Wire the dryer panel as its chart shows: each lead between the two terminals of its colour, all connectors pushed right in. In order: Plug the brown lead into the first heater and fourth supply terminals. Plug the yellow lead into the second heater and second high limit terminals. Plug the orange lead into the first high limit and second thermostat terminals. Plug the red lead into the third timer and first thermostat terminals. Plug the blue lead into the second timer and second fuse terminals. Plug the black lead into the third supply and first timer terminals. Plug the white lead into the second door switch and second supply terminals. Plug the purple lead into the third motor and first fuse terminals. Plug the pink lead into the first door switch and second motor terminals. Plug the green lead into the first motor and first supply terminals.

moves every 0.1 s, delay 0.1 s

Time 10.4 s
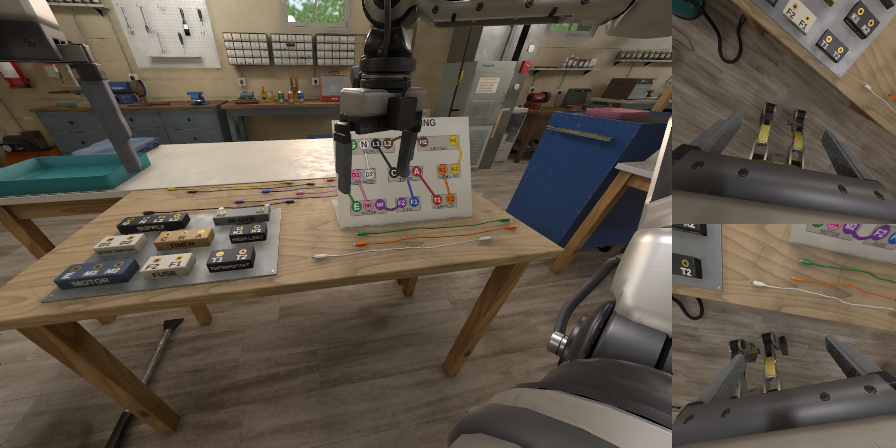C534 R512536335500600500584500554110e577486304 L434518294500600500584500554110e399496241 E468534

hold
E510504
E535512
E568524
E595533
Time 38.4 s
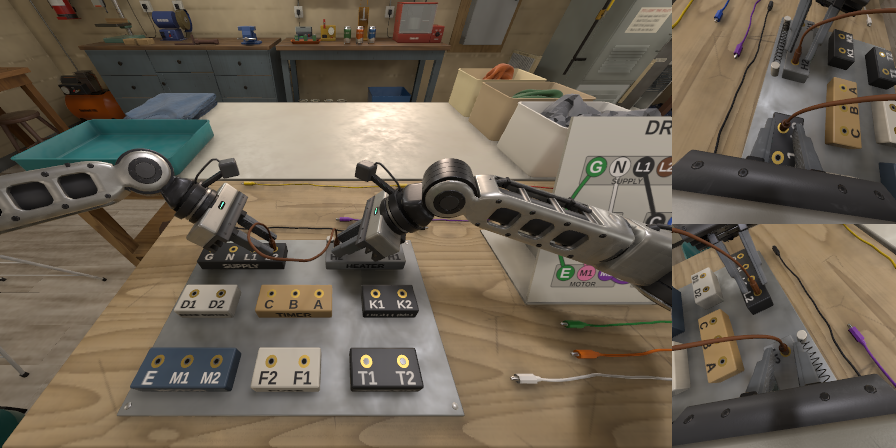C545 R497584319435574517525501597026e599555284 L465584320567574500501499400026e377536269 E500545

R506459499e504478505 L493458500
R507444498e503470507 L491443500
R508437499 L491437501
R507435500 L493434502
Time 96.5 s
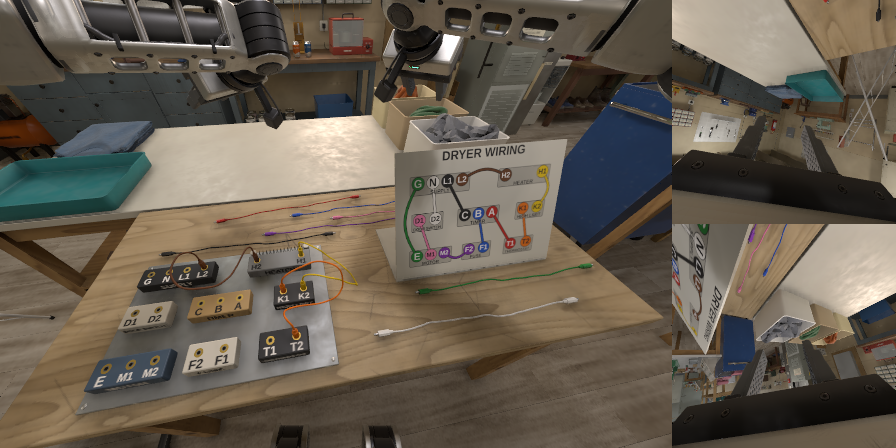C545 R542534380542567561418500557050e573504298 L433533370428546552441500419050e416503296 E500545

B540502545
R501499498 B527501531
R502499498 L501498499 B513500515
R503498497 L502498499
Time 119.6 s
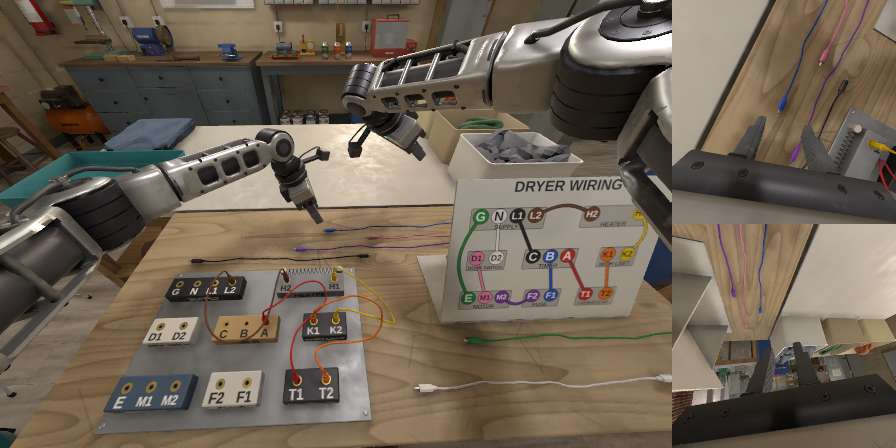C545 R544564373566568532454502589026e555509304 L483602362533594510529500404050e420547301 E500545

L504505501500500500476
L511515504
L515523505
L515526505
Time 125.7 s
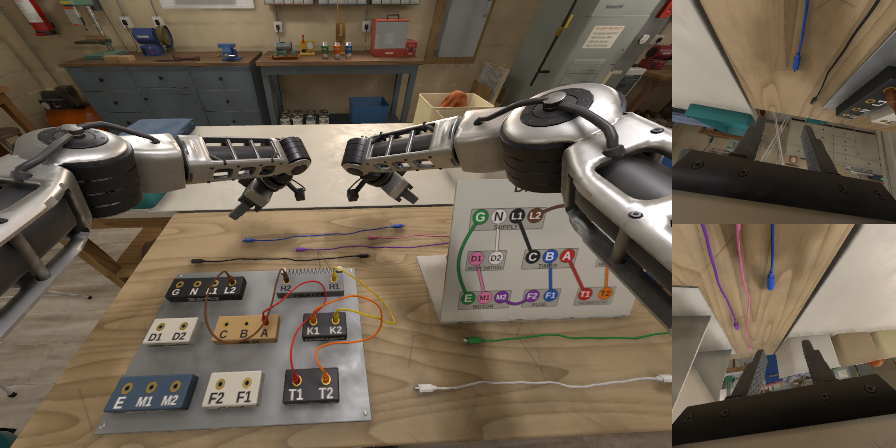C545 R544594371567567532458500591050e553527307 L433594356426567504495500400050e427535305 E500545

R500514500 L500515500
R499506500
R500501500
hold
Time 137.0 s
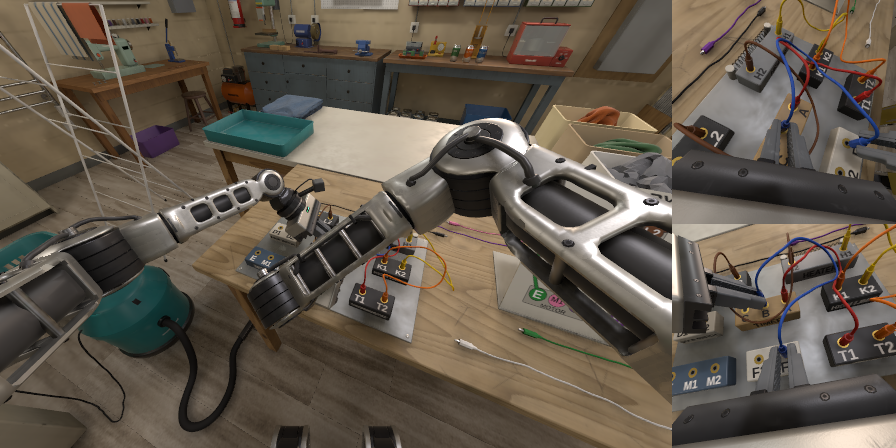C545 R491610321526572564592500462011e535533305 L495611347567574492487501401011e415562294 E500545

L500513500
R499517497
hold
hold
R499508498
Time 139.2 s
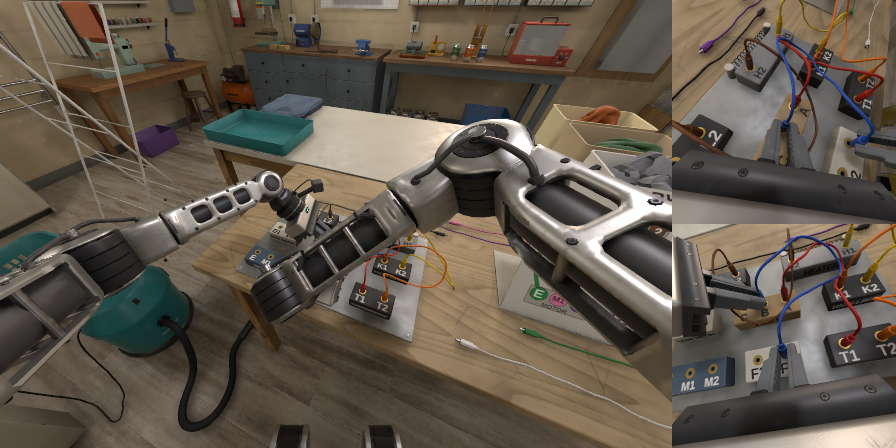C545 R491610321526574562593500462011e537533306 L495611346568573492487501401011e415563294 E500545

R500504502
R501504502
R501504501
R501504500
R500504500
R499504501
hold
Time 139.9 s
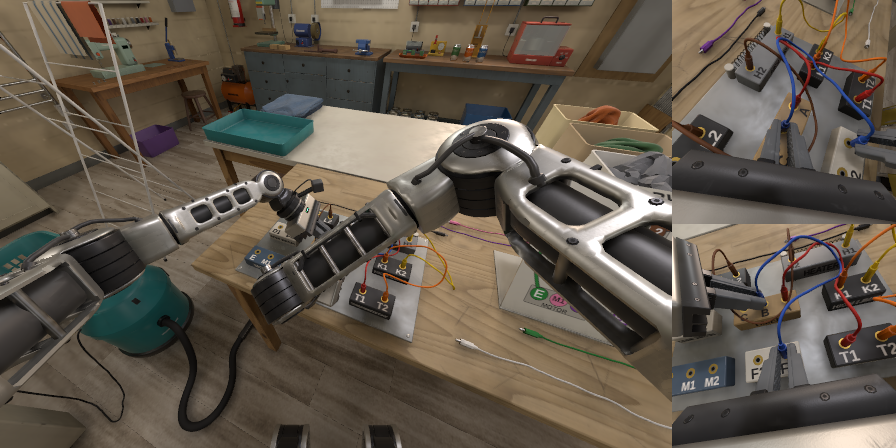C545 R491610321525574563593500462011e537533306 L495611346568573492487500401011e415563294 E500545

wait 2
R499504502
R499504503
R500504503
R501504502
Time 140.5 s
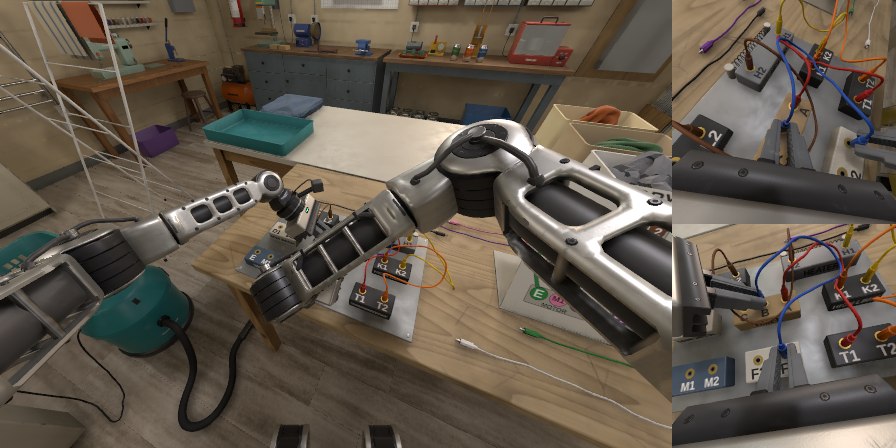C545 R491610321526574562593500462011e537533306 L495611347568573492487501401011e415563294 E500545

R502504501
hold
R503504501
R503504500
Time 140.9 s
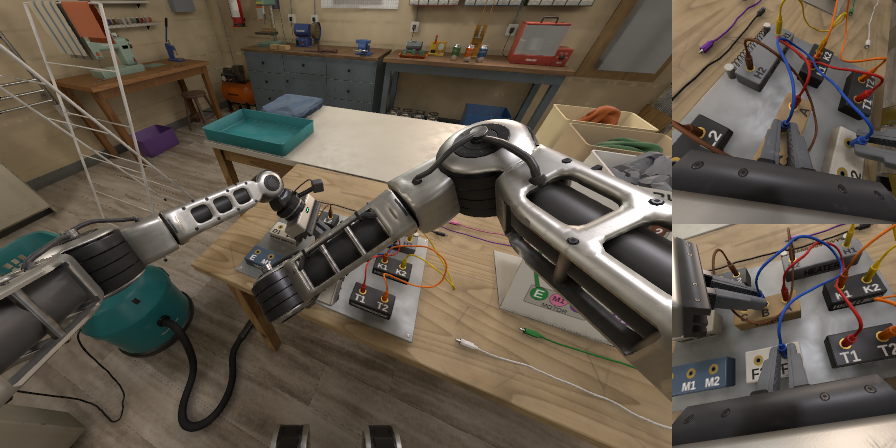C545 R491610321525574562593501462011e537533306 L495611346568573492487501401011e415563294 E500545

R504504499
R503504498
R501504498
R500505498
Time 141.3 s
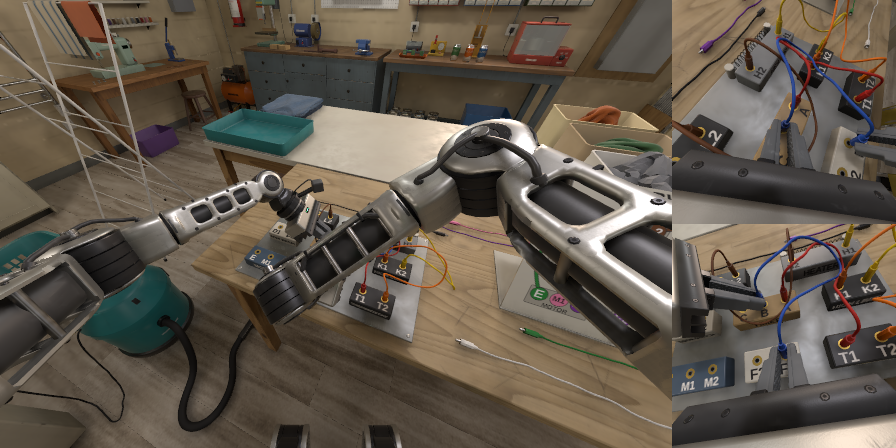C545 R492610321525574563593501462011e538533306 L495611346568573492487500401011e415563294 E500545

R499505498
R498505497
R497504497
R496505498
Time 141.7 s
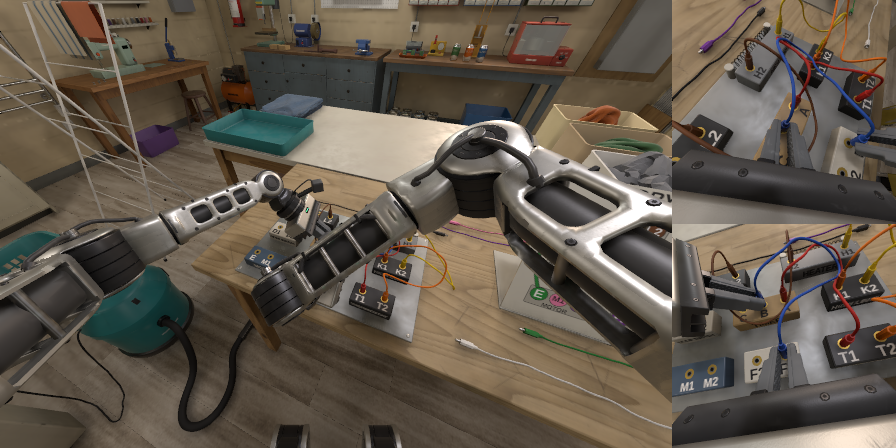C545 R492610321526573563592500462011e537533305 L495611346568573491487500401011e415563294 E500545

R495505498
R495504499
R496504500
R497504502
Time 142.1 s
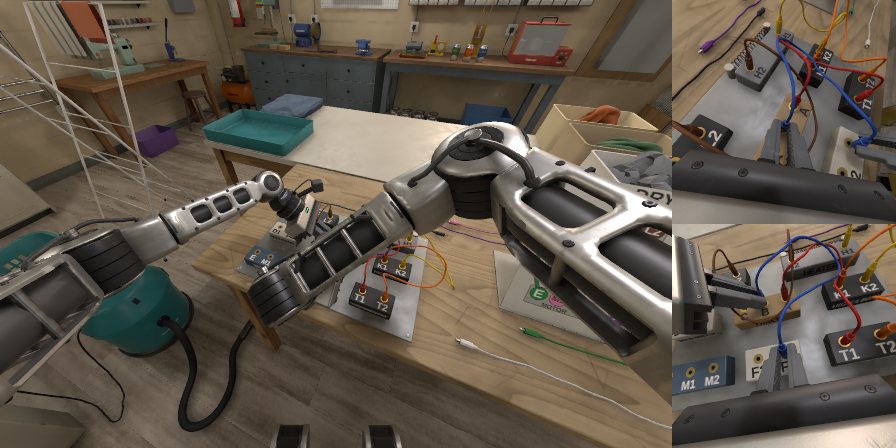C545 R491610321526573563592500462011e536534305 L495611346568573492487500401011e415563294 E500545

R499504503
R500504504
R502504505
R503504505
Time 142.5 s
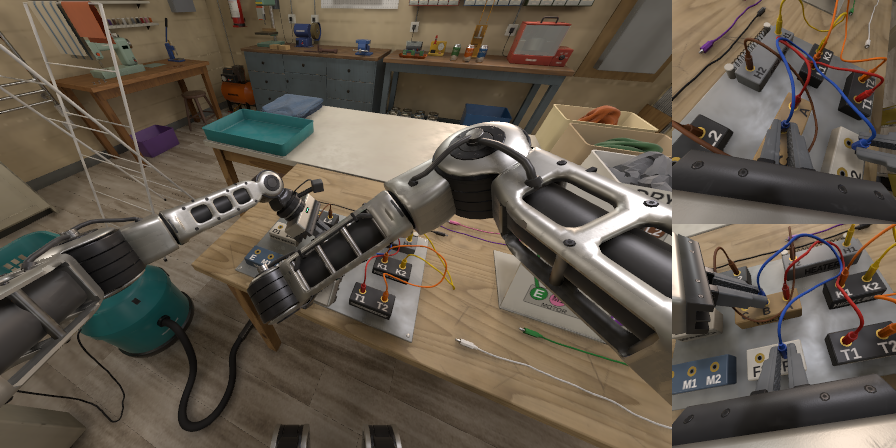C545 R490610321525574562593500462011e536534306 L495611347568573492487501401011e415563294 E500545

R504504505
R505504505
R505503504
R505503502
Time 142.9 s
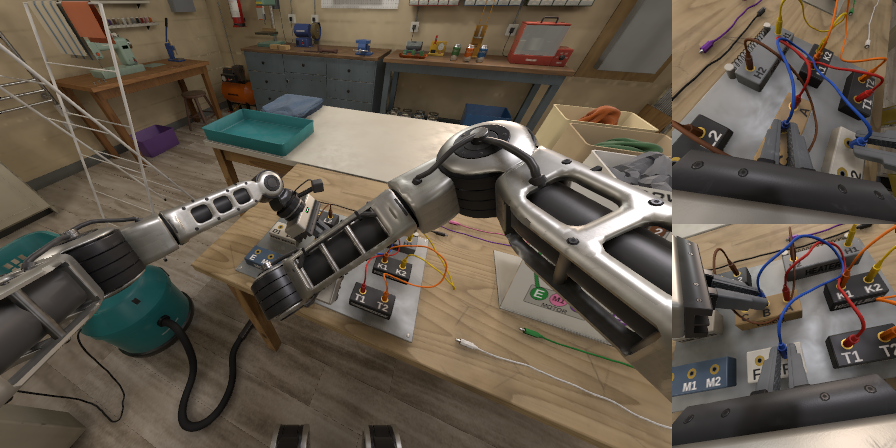C545 R491610322525575562593501463011e538533306 L495611346568573492487501401011e415563294 E500545

R503504501
R500503501
R500503502
R500504502
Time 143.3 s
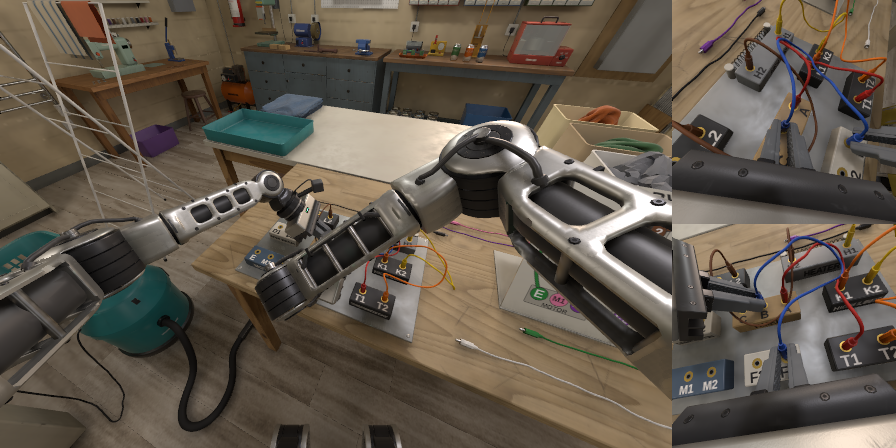C545 R492610322525574562593500462011e538534306 L495611346568573492487500401011e415563294 E500545

hold
R500504501
R500505501
R500506501
hold
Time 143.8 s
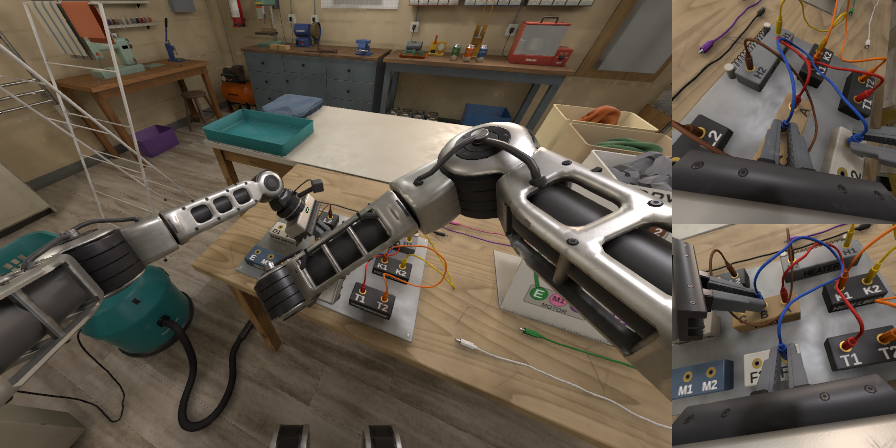C545 R492611322525574562593500462011e538534306 L495611346568573492487501401011e415563294 E500545

R501507501499499500500
R501508501500499499500
hold
R501508501
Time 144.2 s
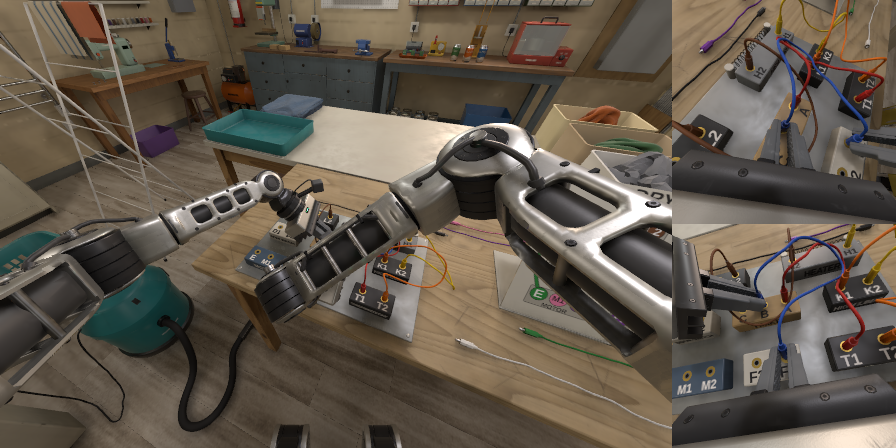C545 R492611322525573563593500463011e538534306 L495611347568573492487501401011e415563294 E500545

R501509501
R501509501499500500500
hold
R502509501499500500500
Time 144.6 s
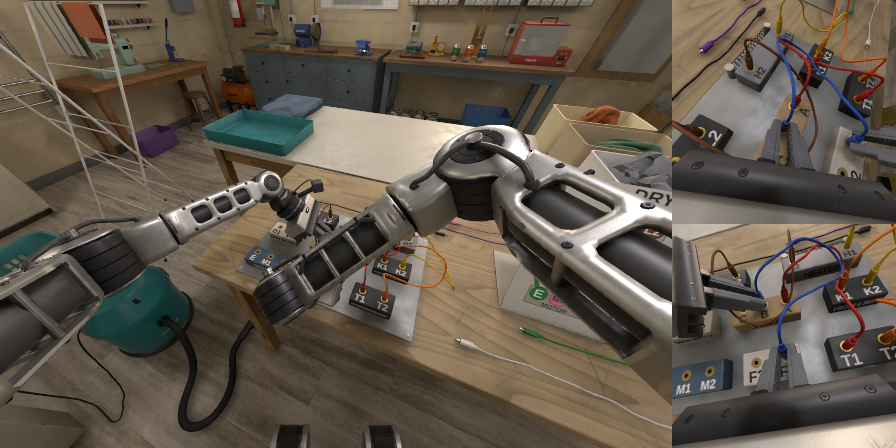C545 R492611322526572564593500463011e537535306 L495611347568573492487501401011e415563294 E500545

R502509501499500499500
R500501502499500500500 L500502502500500500500
hold
hold
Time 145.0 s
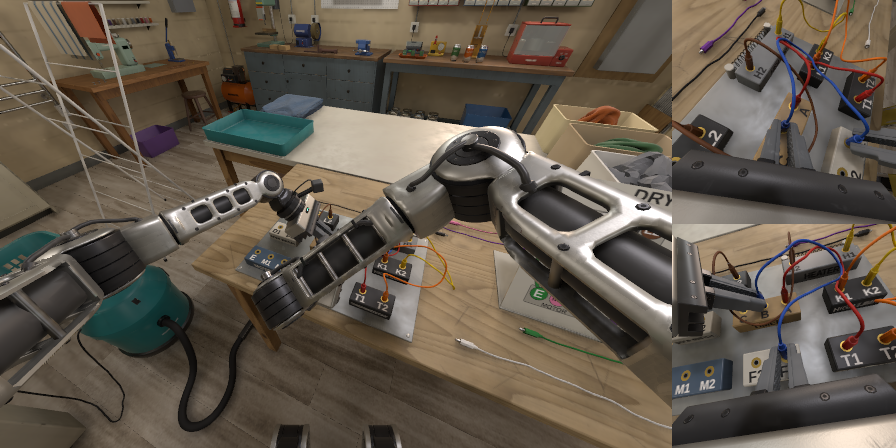C545 R492611322527571565593499463011e536535305 L495611346568573492487501401011e415563294 E500545

hold
hold
R499502500
R499503498
R497504496
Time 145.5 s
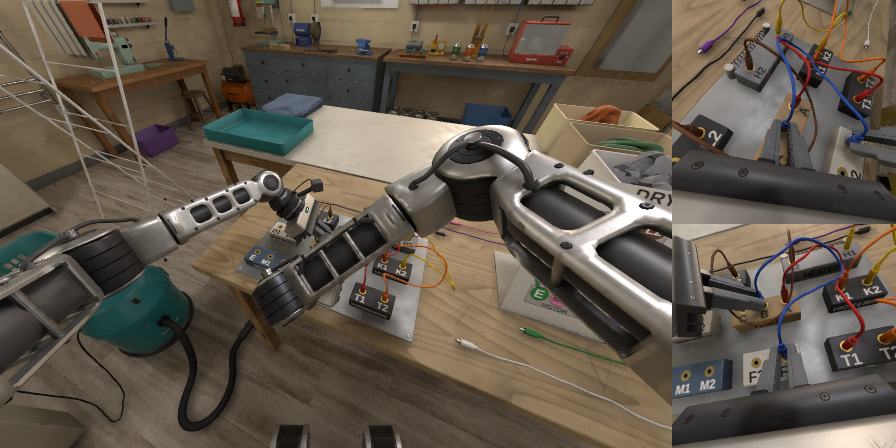C545 R492611322527572564593499463011e537535305 L495611346568573491487500401011e415563294 E500545

R496505494
R496508494
R496510494
R496512494
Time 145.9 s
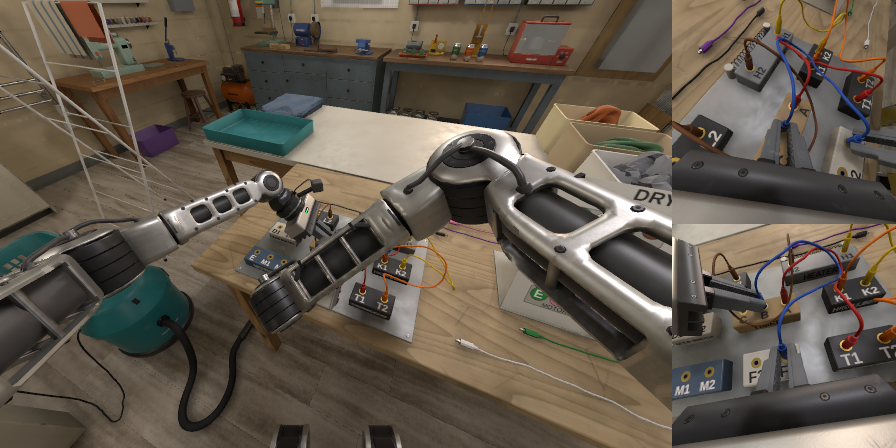C545 R492611321528570566592499462011e535536305 L495611346568573491487500401011e415563294 E500545

R497513494
hold
R497511495
hold
